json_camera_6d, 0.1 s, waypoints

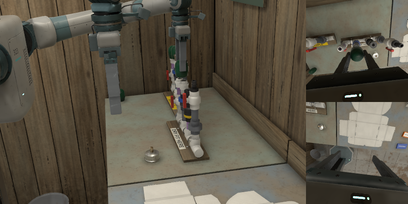R -91 -9 844, 6 93 36, 11 35 -93, 128. L 113 -144 1407, 4 94 35, 15 34 -93, 52. Base. Camera 682, -6 -93 -36
{"right": {"position": [-0.091, -0.009, 0.844], "rotation": [0.992, -0.094, 0.081, 0.109, 0.348, -0.931], "gripper": 0.128}, "left": {"position": [0.113, -0.144, 1.407], "rotation": [0.987, -0.093, 0.128, 0.152, 0.337, -0.929], "gripper": 0.052}, "base": [0.000, 0.000, 0.000]}

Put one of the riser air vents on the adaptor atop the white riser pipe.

{"right": {"position": [-0.091, -0.009, 0.844], "rotation": [0.992, -0.095, 0.080, 0.108, 0.349, -0.931], "gripper": 0.128}, "left": {"position": [0.122, -0.137, 1.412], "rotation": [0.986, -0.115, 0.119, 0.151, 0.337, -0.929], "gripper": 0.042}, "base": [0.000, -0.001, 0.001]}
